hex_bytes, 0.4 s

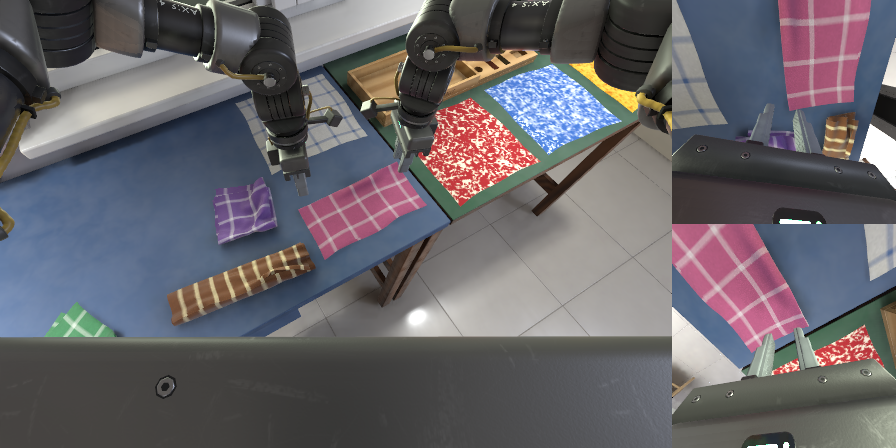R 140 562 455, -3 100 -2, -17 1 98, 28. L -71 563 395, 8 99 -11, 18 -12 -98, 28. Base. Head 0 62. Camera 1412, 0 88 47, 100 0 0

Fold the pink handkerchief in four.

7CA6487BF70A840B6DB2C8877937D07EC7CCB8FADF800800800800800
